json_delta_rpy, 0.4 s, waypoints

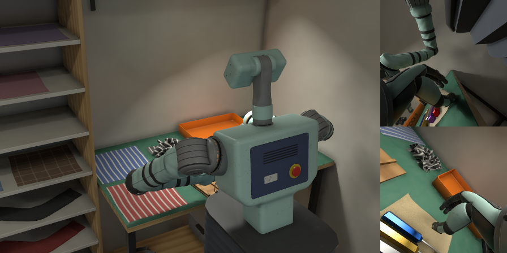R 477 -205 68, 0 0 -100, 100 9 0, 32, tips 13 17 104, 18 61 105, 3 61 105. L 288 -131 27, 3 -62 -78, 13 78 -61, 30, tips 13 -18 104, 18 -61 106, 4 -61 105. Base. Camera -899 811 1013, 78 -44 -44, -49 -87 2

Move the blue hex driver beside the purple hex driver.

{"right": {"position": {"x": 0.0, "y": -0.1, "z": 0.0}, "grip": 0.40, "thumb": {"thumb_x": 0.0, "thumb_y": -0.2, "thumb_z": 0.0}, "index": {"index_x": 0.0, "index_y": 0.5, "index_z": -0.1}, "middle": {"middle_x": 0.1, "middle_y": 0.1, "middle_z": -0.2}}, "left": {"position": {"x": -8.7, "y": 10.3, "z": 5.0}, "rotation": {"roll": 1.7, "pitch": -0.1, "yaw": -2.9}, "thumb": {"thumb_x": 0.0, "thumb_y": 0.6, "thumb_z": 0.1}, "index": {"index_x": -0.3, "index_y": -0.7, "index_z": 0.2}, "middle": {"middle_x": 0.0, "middle_y": -0.7, "middle_z": -0.8}}, "base": {"forward": 0.0, "left": -0.1, "turn_left": 0.0}}
